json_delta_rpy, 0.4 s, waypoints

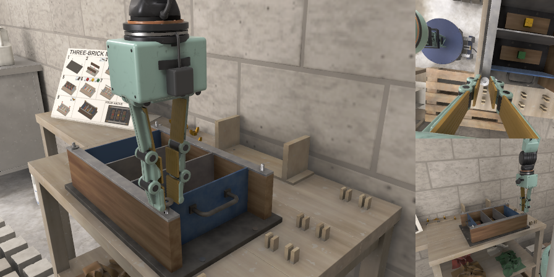R 497 -196 159, 0 0 -100, 100 -10 0, 23. Base. Camera 163 -610 448, 68 65 -35, 69 -73 -2

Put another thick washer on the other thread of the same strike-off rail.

{"arm": {"position": {"x": 1.5, "y": 0.5, "z": -3.2}, "rotation": {"roll": -0.1, "pitch": -0.1, "yaw": -0.1}, "grip": 0.08}, "base": {"forward": -0.1, "left": 0.1, "turn_left": 0.0}}
